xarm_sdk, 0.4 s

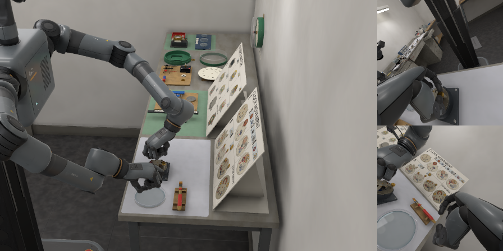R 520 -213 112, 29 9 -95, 91 29 31, 11, tips 17 27 107, 26 66 109, 6 43 75, -13 40 66. L 507 27 49, 0 0 -100, 83 55 0, 0, tips 16 -35 107, 25 -57 109, 6 -45 63, -13 -42 57. Base. Camera 684 -1331 1092, -3 84 -55, 100 4 1
right.set_servo_cartesian([519.9, -213.0, 112.3, 162.2, 0.2, 107.6])
right.set_gripper_position(97)
right.move_thumb(17.0, 27.2, 107.5)
right.move_index(25.7, 66.0, 109.0)
right.move_middle(5.6, 43.3, 74.9)
right.move_ring(-13.1, 40.2, 66.4)
left.set_servo_cartesian([507.4, 27.5, 49.5, 179.8, 0.2, 123.6])
left.set_gripper_position(0)
left.move_thumb(16.1, -34.7, 106.9)
left.move_index(24.9, -57.4, 108.9)
left.move_middle(5.6, -44.8, 63.0)
left.move_ring(-13.5, -42.1, 57.2)
base.move(0.0, 0.0, 0.0)

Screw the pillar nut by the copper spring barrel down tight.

right.set_servo_cartesian([519.8, -212.1, 112.4, 162.2, 0.2, 107.6])
right.set_gripper_position(99)
right.move_thumb(17.0, 27.3, 107.5)
right.move_index(26.0, 65.5, 108.5)
right.move_middle(5.6, 43.3, 75.0)
right.move_ring(-13.3, 40.0, 65.7)
left.set_servo_cartesian([504.6, 28.6, 50.5, 179.9, -0.4, 82.5])
left.set_gripper_position(4)
left.move_thumb(18.3, -41.9, 103.7)
left.move_index(23.9, -48.3, 103.7)
left.move_middle(5.6, -44.8, 62.9)
left.move_ring(-13.3, -41.3, 57.7)
